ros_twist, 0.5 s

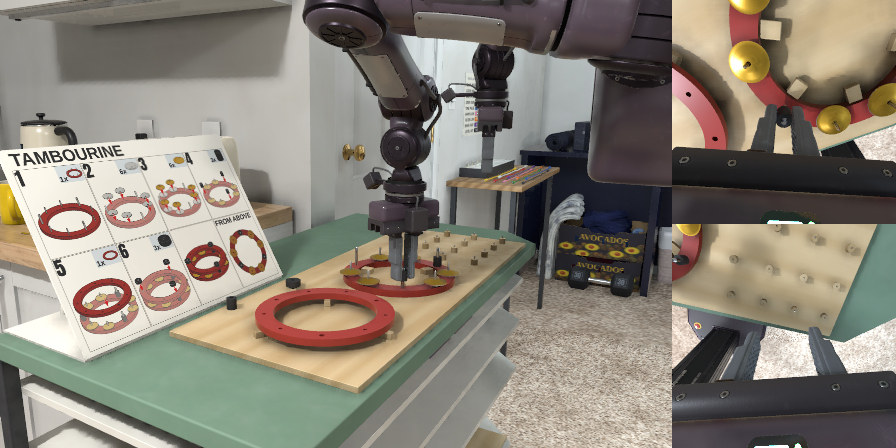R 379 -289 195, 0 0 -100, 32 -95 0, 51. L 407 54 50, 0 0 -100, -50 -87 0, 15. Base. Camera 24 887 334, 51 -83 -22, -85 -52 0

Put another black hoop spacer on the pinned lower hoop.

right_twist: {linear: {x: 0.000, y: 0.000, z: 0.000}, angular: {x: 0.00, y: 0.00, z: 0.00}}
right_gripper: {position: 0.051}
left_twist: {linear: {x: 0.000, y: 0.001, z: -0.024}, angular: {x: 0.00, y: 0.00, z: 0.00}}
left_gripper: {position: 0.029}
cmd_vel: {linear: {x: 0.000, y: 0.000}, angular: {z: 0.000}}
